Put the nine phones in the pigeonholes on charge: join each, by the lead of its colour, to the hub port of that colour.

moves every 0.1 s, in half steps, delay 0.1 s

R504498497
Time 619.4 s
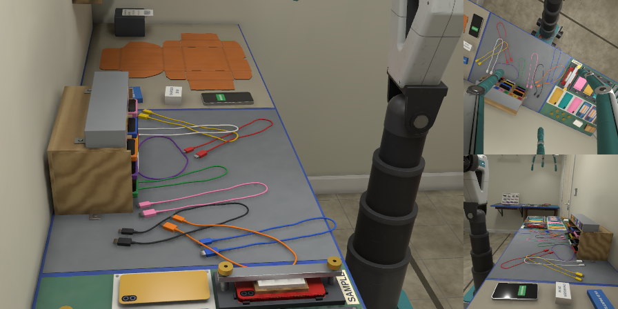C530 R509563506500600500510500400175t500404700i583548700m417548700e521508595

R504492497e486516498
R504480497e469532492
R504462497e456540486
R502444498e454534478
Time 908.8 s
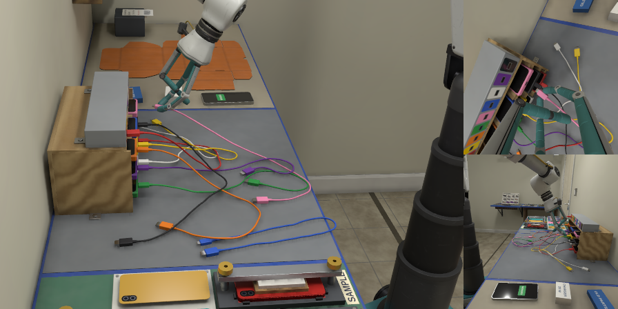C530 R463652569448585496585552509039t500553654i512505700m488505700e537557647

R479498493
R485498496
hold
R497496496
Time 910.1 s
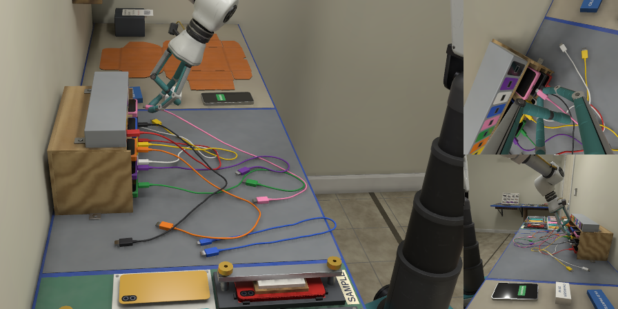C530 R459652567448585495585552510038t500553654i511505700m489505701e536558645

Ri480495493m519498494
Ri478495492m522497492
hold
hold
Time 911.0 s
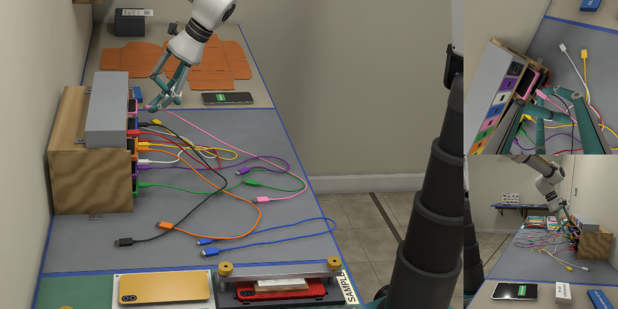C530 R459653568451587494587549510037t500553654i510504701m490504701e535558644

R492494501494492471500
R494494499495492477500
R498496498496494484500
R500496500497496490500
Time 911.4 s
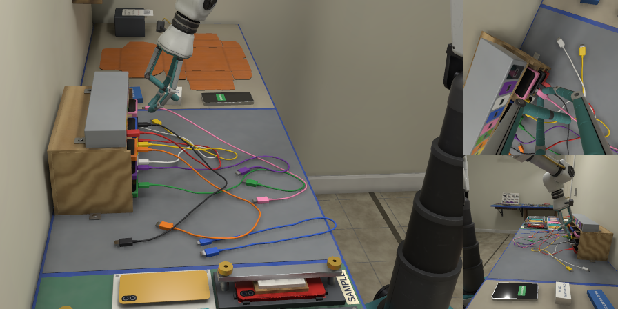C530 R458653568463593490592538512037t500553654i510504701m490504701e535558644

hold
hold
hold
hold
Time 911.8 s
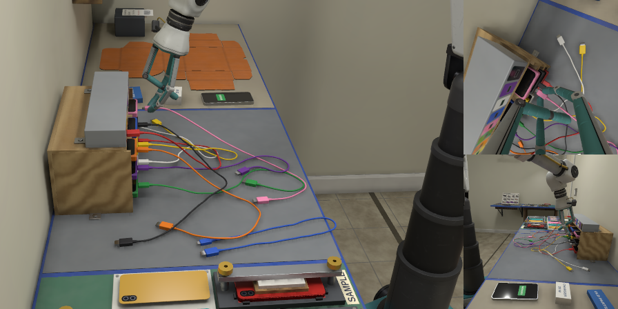C530 R458653568468594488593534513037t500553654i510504701m490504701e535558643

R510496499502502498500
R516496500503502495500
R518496499
hold
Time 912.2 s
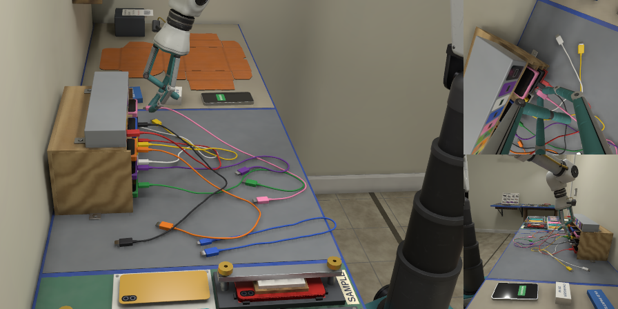C530 R459653568469594489594532513037t500553654i510504701m490504701e534558643

hold
R506498499502500500500
hold
hold
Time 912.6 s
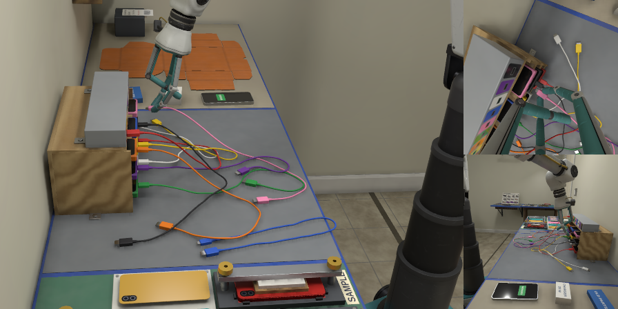C530 R460653568470595490594532513037t500553654i510504701m490504701e534558643

R504496499
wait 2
R500496498500500498500
R493498497498498498500
R489498496
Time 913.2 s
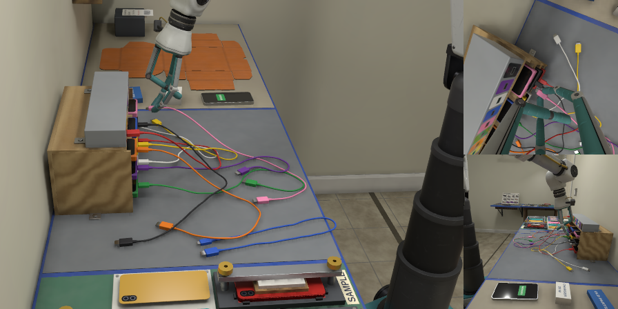C530 R460653568470595490594531513037t500553654i510504701m490504701e534558643

R489498496
R489496496
R489496496500500500500
R491496495
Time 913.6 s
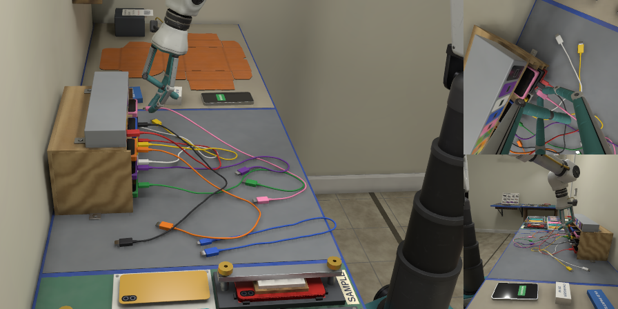C530 R458653567471595489594531514037t500553654i510504701m490504701e534558642

R493496497
R494496499
R496496499
R496496499
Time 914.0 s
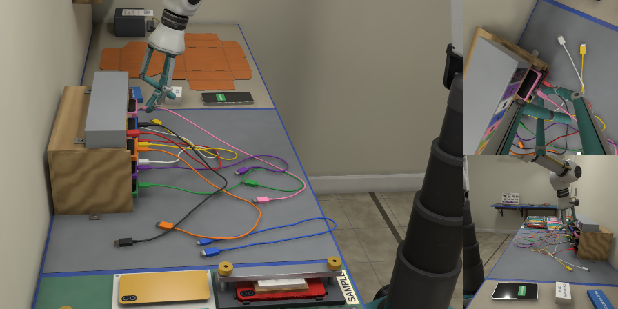C530 R456653567471595489594531514037t500553654i510504701m490504701e533559641

R495496497
R493496497
R493496497
R493496497
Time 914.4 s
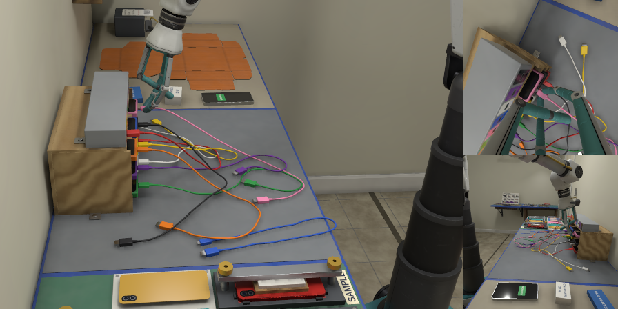C530 R455653567471595489594531514037t500553654i510504701m490505701e532559640

R493494497
R493494497
Ri495499498m504497497
Ri493498496m506495495
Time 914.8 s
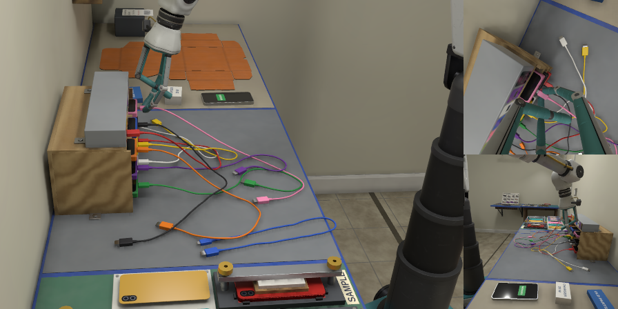C530 R454652567471595489594530514038t500553654i510506701m490507701e532559639

Ri490496495m508492494
Ri486494494m511490493
Ri484492494m514489494
Ri482491495m517491496
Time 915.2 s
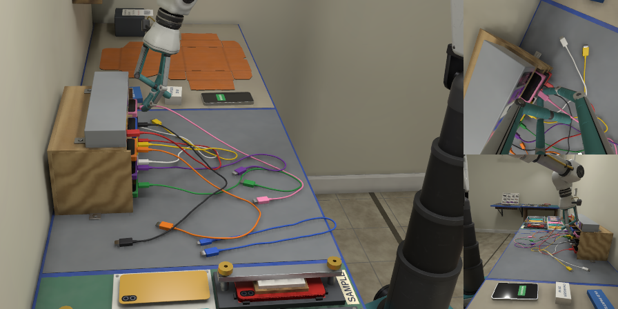C530 R454652567471595489594530514038t500553654i510506699m489503698e532559639

hold
hold
hold
Ri497498499m506504499
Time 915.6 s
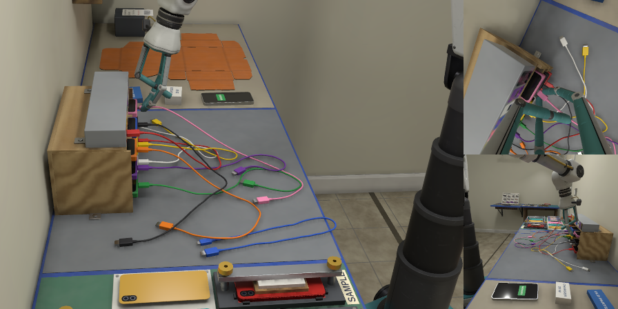C530 R455652567471595489594530514037t500553654i509506700m489502700e532559639

Ri496497498m509506498
Ri494495496m512507496
Ri489493495m514503495
Ri483491493m514499495
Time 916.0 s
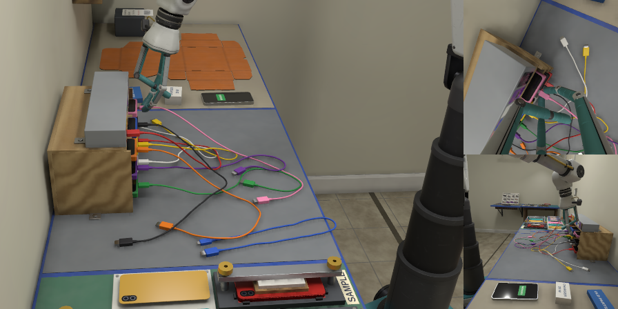C530 R454652567471595489594530514040t500553654i513507701m492508700e532559639

Ri477491491m513493495
Ri475493491m512488495
hold
hold
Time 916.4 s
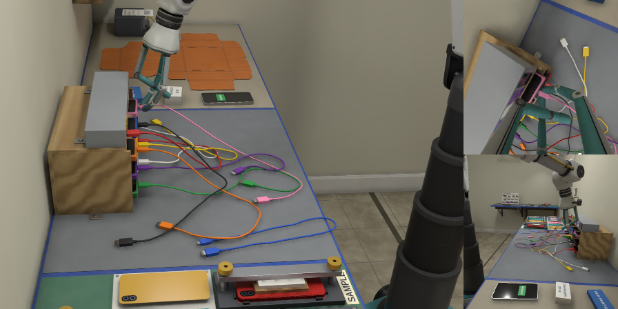C530 R454652567471595490594530514038t500553654i512503699m491507699e532559639

Ri495502500m506498499
Ri494502500m510498498
R500498498i493501500m514498497
Ri490498498m517496495
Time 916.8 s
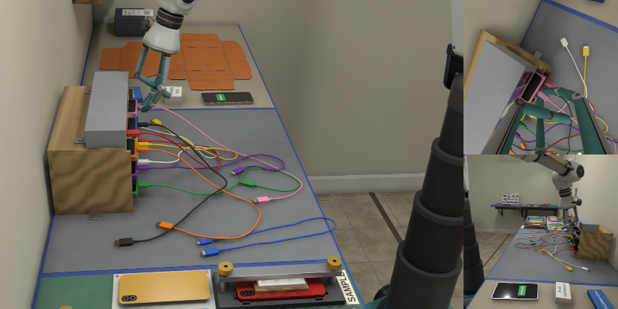C530 R454652567471595489594530514039t500553654i510507701m488506701e532559639

Ri487494496m519493493
Ri482491493m520492491
hold
hold
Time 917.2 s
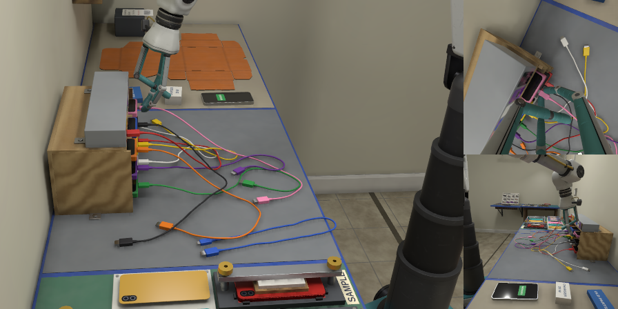C530 R454652566471595489594530514038t500553654i512506702m492505700e532559639

Ri493498497m501499500
Ri488498495
Ri485498493m502498499
R500494498i483495492m507497497
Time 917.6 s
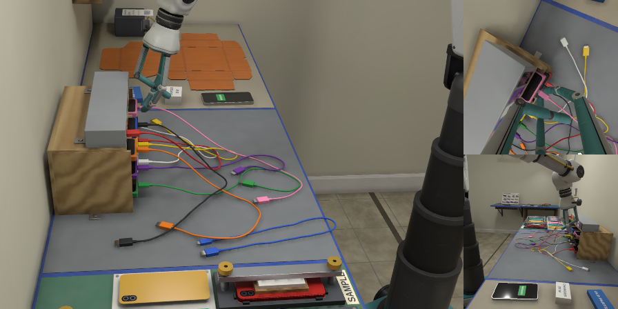C530 R454653567471595489594530514039t500553654i510507700m488505701e532559639

Ri484493493m513497495
R497492496i485491495m520496494
hold
R495494497
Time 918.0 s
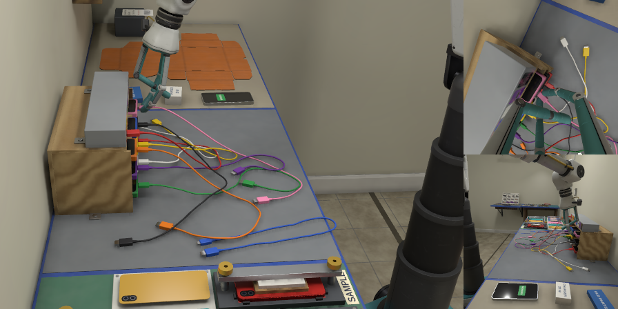C530 R454652567471595489594530514038t500553654i507506698m487505701e532559639

hold
hold
hold
hold
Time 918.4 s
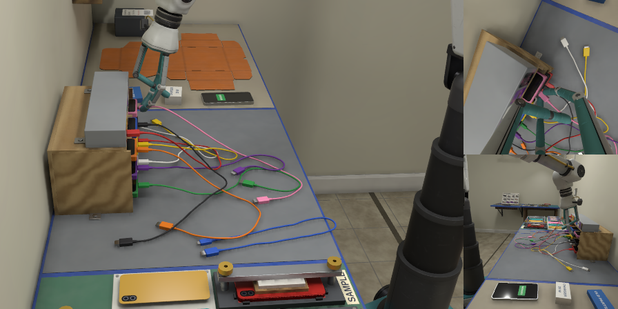C530 R453652567471595489594530514038t500553654i509507700m488505701e532559639

hold
Ri497495499m508498497
Ri496493499m512497496
Ri494490498m515496494
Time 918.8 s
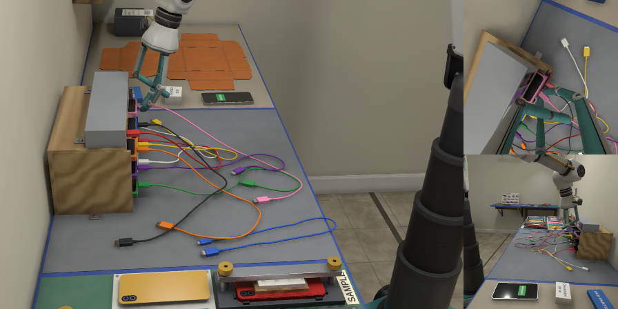C530 R453652566471595489594530514039t500553654i512506701m490507700e532559639

R500498500i489489496m517493493
Ri483490494m516490493
Ri477494492m514487495
hold
